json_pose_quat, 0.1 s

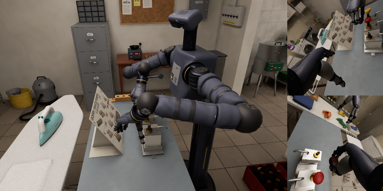R 340 92 260, 0 0 -100, 48 88 0, 29, tips 15 25 124, 24 68 125, 6 69 125, -10 43 56, -22 41 51. L 420 380 312, 0 0 -100, -57 82 0, 96, tips 15 12 123, 21 -106 124, 4 -106 125, -13 -107 122, -28 -104 102. Base. Camera 465 991 807, -14 -88 -46, -99 16 -2
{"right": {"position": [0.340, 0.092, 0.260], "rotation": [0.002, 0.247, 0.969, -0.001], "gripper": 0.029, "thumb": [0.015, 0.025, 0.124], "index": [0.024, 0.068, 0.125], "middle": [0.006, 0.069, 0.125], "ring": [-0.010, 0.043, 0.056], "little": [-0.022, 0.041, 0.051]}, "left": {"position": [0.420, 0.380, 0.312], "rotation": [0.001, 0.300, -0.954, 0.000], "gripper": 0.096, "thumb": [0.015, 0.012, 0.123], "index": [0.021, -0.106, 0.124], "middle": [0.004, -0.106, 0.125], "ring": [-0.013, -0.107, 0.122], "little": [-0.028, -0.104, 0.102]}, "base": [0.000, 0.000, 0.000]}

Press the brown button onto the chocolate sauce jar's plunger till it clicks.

{"right": {"position": [0.315, 0.136, 0.249], "rotation": [0.003, 0.233, 0.972, 0.004], "gripper": 0.014, "thumb": [0.018, 0.049, 0.116], "index": [0.022, 0.054, 0.122], "middle": [0.005, 0.057, 0.120], "little": [-0.021, 0.041, 0.052]}, "left": {"position": [0.419, 0.381, 0.312]}}
